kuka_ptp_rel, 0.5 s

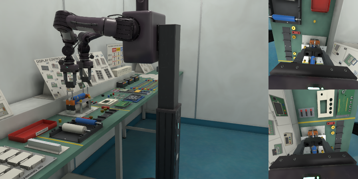R joints 100 24 -113 84 -72 10 61, 532 -116 225, 0 0 -100, -100 0 0, 57. L joints 99 16 -113 82 -71 11 66, 527 66 223, 0 0 -100, 100 0 0, 57. Torso joints 853. Base. Camera -420 1302 525, 37 -90 -22, -93 -38 -1

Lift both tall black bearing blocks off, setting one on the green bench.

R: PTP_REL {A1 3.34, A2 12.05, A3 -2.63, A4 11.65, A5 0.66, A6 -1.95, A7 -1.24}
R: GRIP(46.8)
L: PTP_REL {A1 -1.67, A2 1.89, A3 1.28, A4 17.61, A5 1.14, A6 -7.38, A7 14.97}
L: GRIP(47.3)
SET_torso({t1 -1.2})
